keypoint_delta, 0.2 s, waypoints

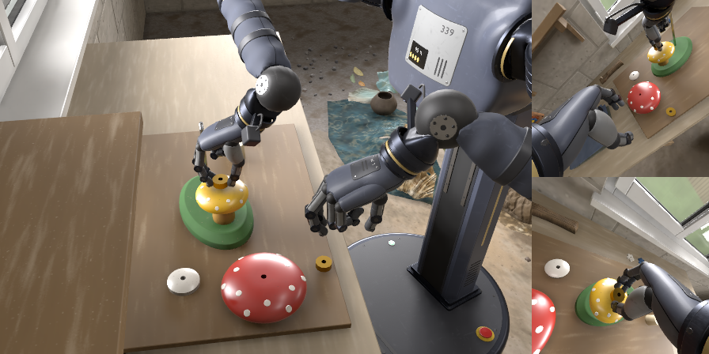R -90 652 782, 0 100 0, -97 0 24, 22, tips 14 28 124, 24 65 125, 5 65 125, -10 43 56, -22 42 51. L 112 578 586, 0 100 0, 100 0 -1, 54, tips 15 -12 124, 23 -81 125, 6 -81 126, -10 -40 66, -21 -39 59. Base. Camera 793, -1 64 77, 100 1 0

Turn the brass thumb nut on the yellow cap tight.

R499500500485500500516500503t501503500i500499500m500499500r500500500l500500500 L500500501504501499495501499t500500500i500500500m499499500r500500499l500500499 B500500500
